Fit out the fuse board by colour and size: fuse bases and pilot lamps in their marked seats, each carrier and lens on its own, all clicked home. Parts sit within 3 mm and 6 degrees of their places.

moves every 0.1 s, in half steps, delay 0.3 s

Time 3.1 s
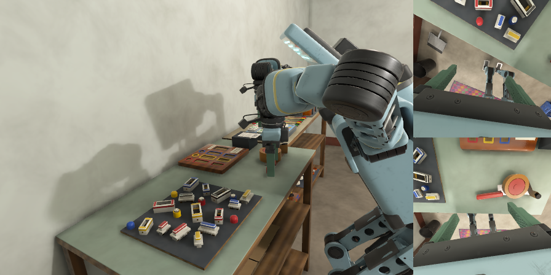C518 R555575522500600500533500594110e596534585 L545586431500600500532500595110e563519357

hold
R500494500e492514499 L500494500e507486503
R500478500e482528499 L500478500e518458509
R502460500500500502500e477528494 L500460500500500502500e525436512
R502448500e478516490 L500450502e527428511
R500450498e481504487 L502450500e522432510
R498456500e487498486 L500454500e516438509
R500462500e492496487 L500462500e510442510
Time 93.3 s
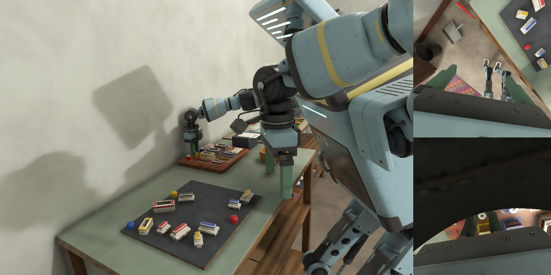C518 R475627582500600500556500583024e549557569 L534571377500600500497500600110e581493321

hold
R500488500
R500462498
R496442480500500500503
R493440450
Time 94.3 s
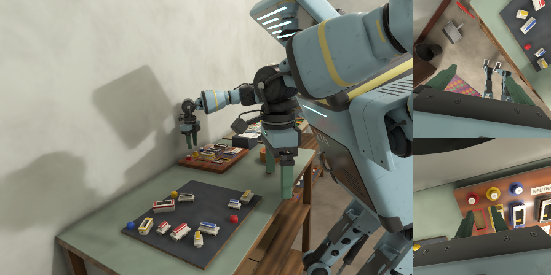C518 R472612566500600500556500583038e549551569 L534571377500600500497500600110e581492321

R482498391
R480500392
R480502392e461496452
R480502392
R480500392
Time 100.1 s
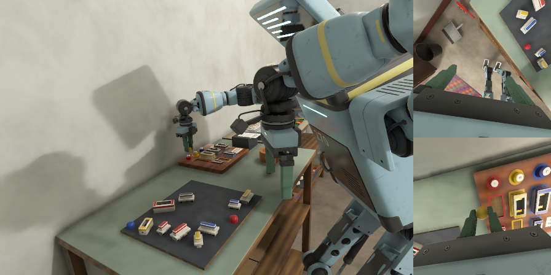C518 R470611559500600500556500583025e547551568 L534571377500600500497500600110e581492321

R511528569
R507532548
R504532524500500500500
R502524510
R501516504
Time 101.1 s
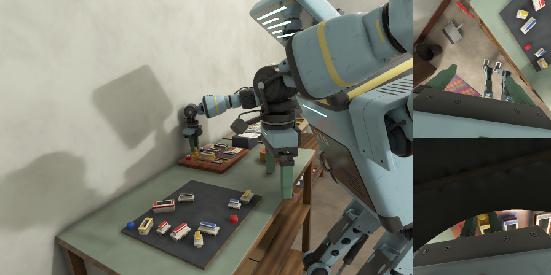C518 R475622582499600500556500583025e550556570 L534571377500600500497500600110e581492321

R500504500
R500512500
R500516500
R500512500
R500506500
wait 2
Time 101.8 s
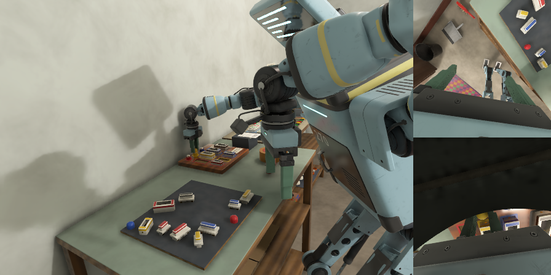C518 R475624582499600500556500583025e550556570 L534571377500600500497500600110e581492321

R500516500
R500526500
R500532500
R500534500
R500536500e495506497
R500532500
R500516500
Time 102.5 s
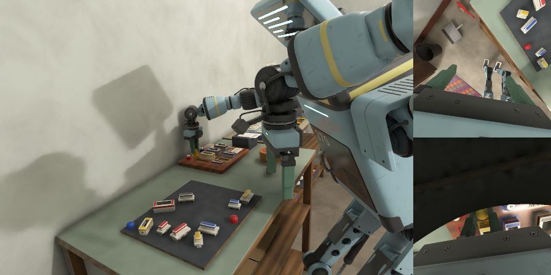C518 R475624582498600500556501583025e550557570 L534571377500600500497500600110e581492321

R500500500
R500496500
R500492500
hold
hold
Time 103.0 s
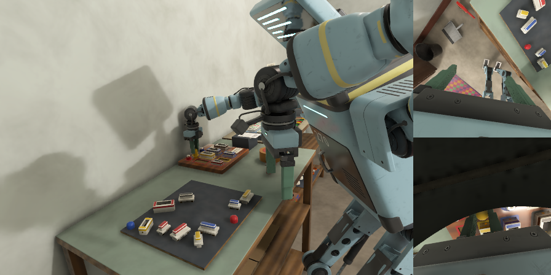C518 R475625582499600500556500583025e550556570 L534571377500600500497500600110e581493321

R498492500502500500510
hold
hold
hold
R502488498
R503462495
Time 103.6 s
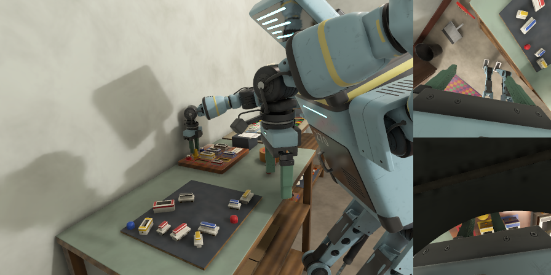C518 R474623582499600501556500583035e550555570 L534571377500600500497500600110e581493321

R508446476500500500503
R516450442
R520464413
R524478398
R527488393
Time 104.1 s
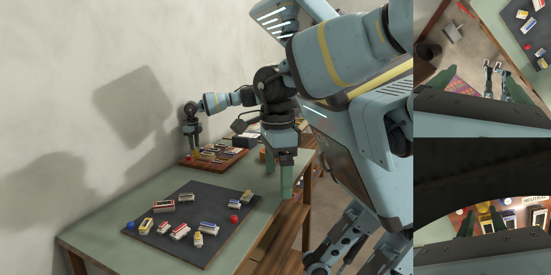C518 R475617580499600501556500583038e552553572 L534571377500600500497500600110e581493321

R529496391498500498500
R528500389e493494495
R528500389
R528500389
R528502389
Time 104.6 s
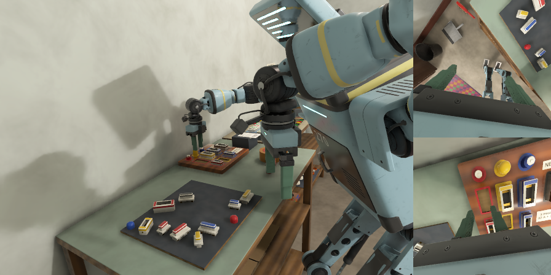C518 R482611551499600501556500583038e555550574 L534571377500600500497500600110e581493321

R529500391
R527500391
R527500391e461498465
R529500391
R528500389
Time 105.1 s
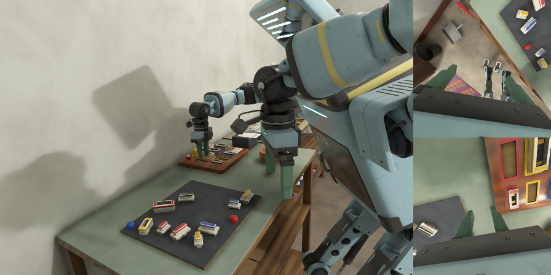C518 R489611524499600501556500583038e549551570 L534571377500600500497500600110e581493321

R529502391
R527500391
R527500391e453500433
R527500391
R529500391
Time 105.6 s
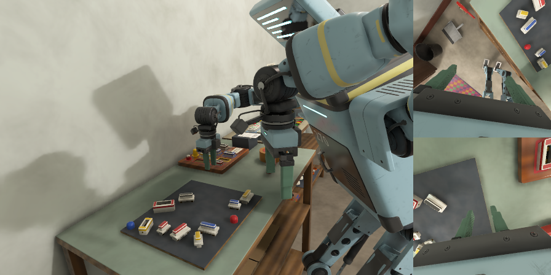C518 R496611494499600501556500583038e538551558 L534571377500600500497500600110e581492321

R529500391498500498500
R527500391
R527502391
R527502391
R525504396e483500406
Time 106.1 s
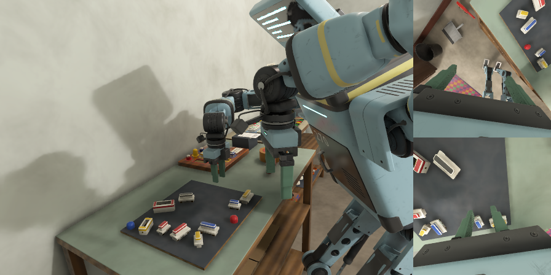C518 R503611462500600500556500583038e524553533 L534571377500600500497500600110e581492321

R525510404
R518522432
R509542470
R501546494
R500536502
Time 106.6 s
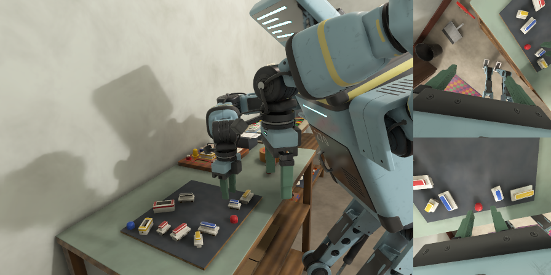C518 R510613434500600500556500583038e519555509 L534571377500600500497500600110e581492321

R500520502
R500508500
hold
hold
hold
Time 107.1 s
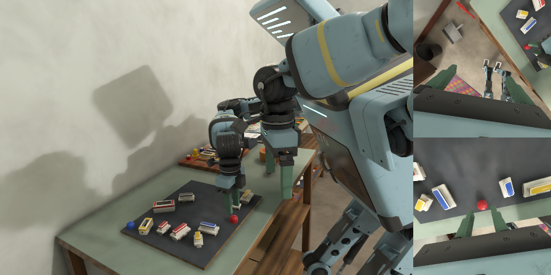C518 R511621433500600500556500583038e520559508 L534571377500600500497500600110e581492321

R500512500
R500524500
R502530500
R502530500
R500530500
R500528500
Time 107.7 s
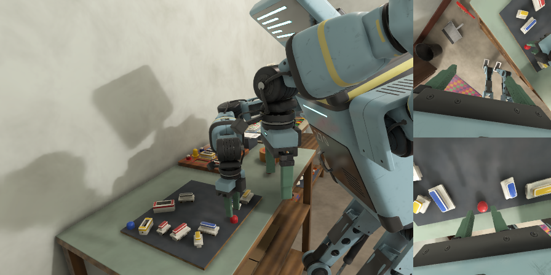C518 R510624433500600500556500583038e520560508 L534571377500600500497500600110e581492321

R500522500
R500514500
hold
hold
R500500500500498500462
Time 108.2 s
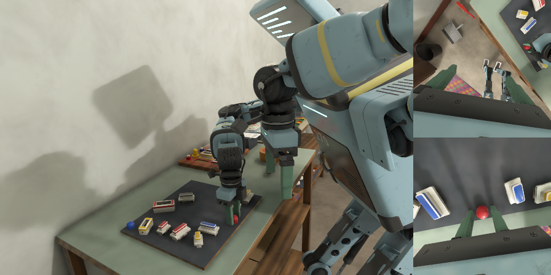C518 R511632433500600500556500583038e521564508 L534571377500600500497500600110e581492321

hold
R500500500500500500500
hold
hold
hold
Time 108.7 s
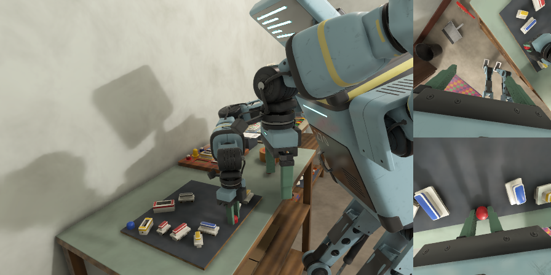C518 R511632433500600500556500583025e521564508 L534571377500600500497500600110e581492321

R500472500
R498444502
R495424515
R490422534
R479436563
R471458587
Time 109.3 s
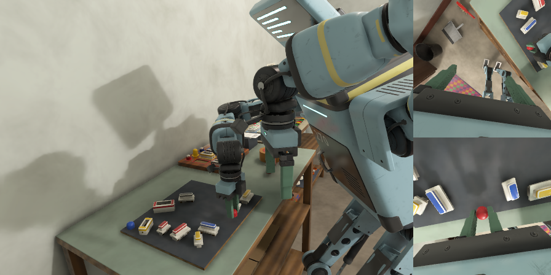C518 R510624433500600500556500583025e520561508 L534571377500600500497500600110e581492321

R465476598
R466488602
R466494602
R466498600
R464500600e530490572
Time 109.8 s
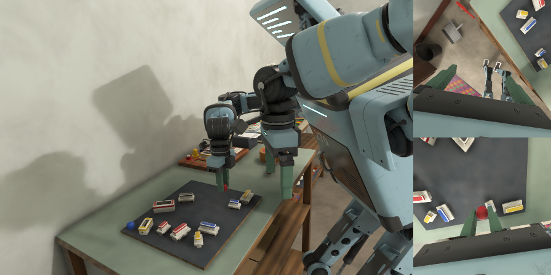C518 R503611456500600499556500583025e523553530 L534571377500600500497500600110e581492321

R464500602e533488569
R464500602
R466500602
R466502600
R466500600
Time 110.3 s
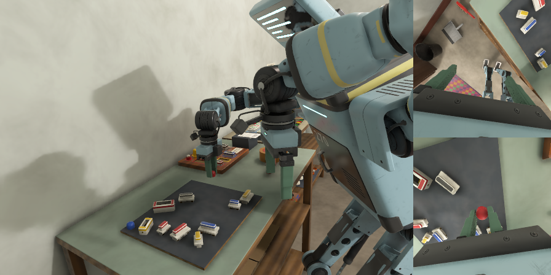C518 R495611480500600500556500583025e530551546 L534571377500600500497500600110e581493321

R466500600
R466500600
R464500602502500502500
R464500602
R466500600e522492522
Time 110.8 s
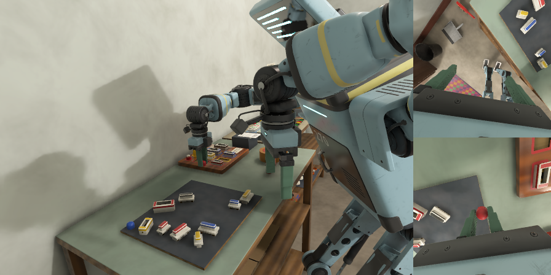C518 R486611508500600500556500583025e540551560 L534571377500600500497500600110e581492321

R466502600e517492517
R464500600
R464502602
R466504600
R466508600
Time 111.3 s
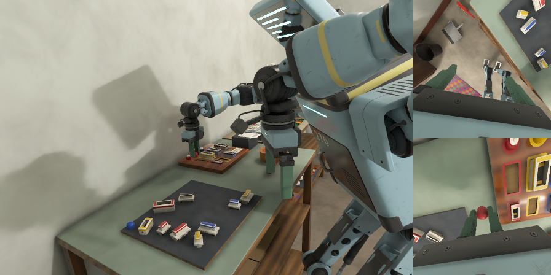C518 R477611535500600500556500583025e546550567 L534571377500600500497500600110e581493321

R466514594
R471520585
R479530563
R485536539
R493534518
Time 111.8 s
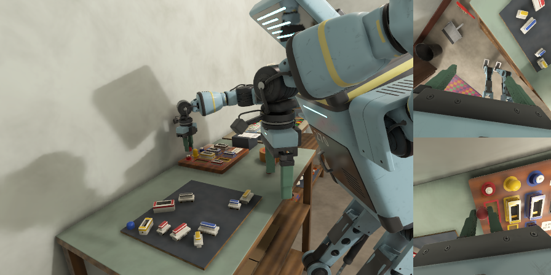C518 R468613561500600500556500583025e545552566 L534571377500600500497500600110e581493321

R497524505500500502500
R500516500
R500508500
R500504498
hold
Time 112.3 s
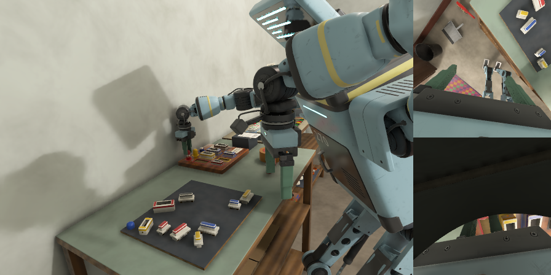C518 R466621569500600500556500583025e542555563 L534571377500600500497500600110e581493321

hold
R500500500
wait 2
R500502502
R500506502
R500512500
R500516500
R500512500
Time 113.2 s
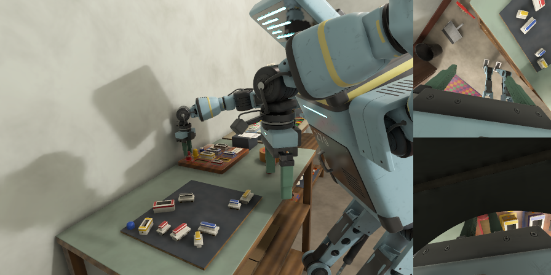C518 R466622569499600500556500583025e542556563 L534571377500600500497500600110e581493321

hold
hold
R500514500
R500524500
R500530500
R500534500502500498500
